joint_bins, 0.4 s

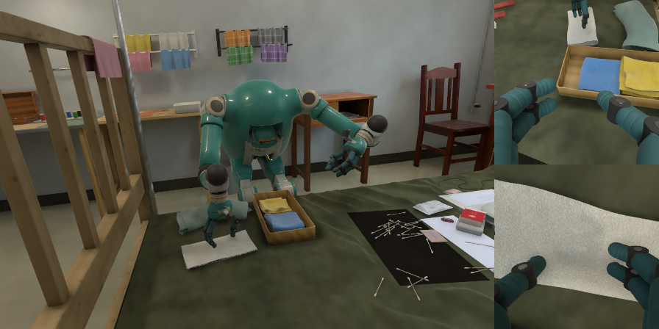R joints 72 25 11 81 14 -115 70, 610 -297 52, 0 -1 -100, 40 -92 1, 64, tips 0 -41 145, 12 40 146, -12 40 146. L joints 68 52 -5 101 94 -82 40, 577 136 233, 10 -79 -61, -99 -7 -8, 42, tips 0 30 146, 12 -29 147, -12 -29 147. Torso joints 171. Base. Camera 1448 -365 597, -93 19 -32, 22 97 -6

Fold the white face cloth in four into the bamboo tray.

126 113 134 132 111 130 169 130 128 128 128 128 128 128 128 128 128 128 128 128 128 128 128 128 86 128 128 128 128 128 128 128 128 128 128 128 128 128
